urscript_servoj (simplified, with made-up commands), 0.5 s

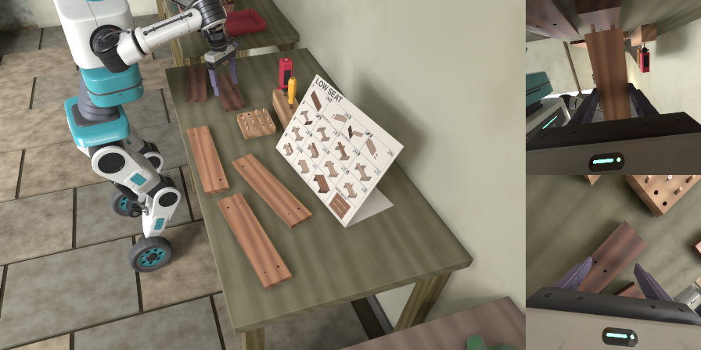R joints 110 13 -126 97 -78 62 138, 460 -85 57, 7 -10 -99, -89 -45 -2, 101. L joints 82 40 -117 63 17 80 58, 504 94 183, -16 -99 0, 99 -16 0, 68. Torso joints 332. Base. Camera -66 -1476 998, 32 64 -70, 90 -44 0
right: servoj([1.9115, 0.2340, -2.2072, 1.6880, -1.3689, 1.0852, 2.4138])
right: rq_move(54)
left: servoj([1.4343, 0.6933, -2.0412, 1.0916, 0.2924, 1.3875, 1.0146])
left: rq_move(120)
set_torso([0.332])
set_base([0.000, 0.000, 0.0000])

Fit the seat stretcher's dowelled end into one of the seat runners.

right: servoj([1.9554, 0.2706, -2.2352, 1.8322, -1.5099, 1.0626, 2.1895])
left: servoj([1.4340, 0.6934, -2.0407, 1.0921, 0.2935, 1.3879, 1.0143])
left: rq_move(147)
set_base([0.000, 0.000, 0.0004])
